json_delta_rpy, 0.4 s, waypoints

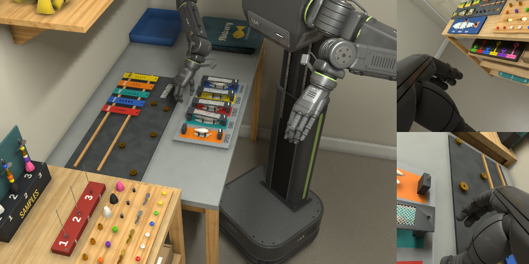R 311 -226 915, 1 2 -100, 99 14 2, 47, tips 12 9 105, 20 69 105, 5 69 105, -9 34 56, -18 33 49. L 381 389 1221, 0 0 -100, -99 -17 0, 81, tips 13 10 103, 18 -89 104, 3 -90 105, -11 -90 102, -24 -88 86. Base. Camera 1077 913 1963, -43 -60 -67, -80 60 -2

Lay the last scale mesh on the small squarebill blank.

{"right": {"position": {"x": 3.5, "y": -79.1, "z": -0.9}, "rotation": {"roll": -0.6, "pitch": 0.1, "yaw": -29.4}, "thumb": {"thumb_x": -0.1, "thumb_y": 0.9, "thumb_z": 0.0}, "index": {"index_x": 0.0, "index_y": 0.9, "index_z": 0.0}, "middle": {"middle_x": 0.0, "middle_y": -0.1, "middle_z": 0.0}, "ring": {"ring_x": -0.1, "ring_y": 0.9, "ring_z": -0.5}, "little": {"little_x": 0.4, "little_y": -1.0, "little_z": 1.4}}, "left": {"position": {"x": 0.0, "y": 0.4, "z": 0.0}}, "base": {"forward": 0.3, "left": 0.4, "turn_left": 0.0}}
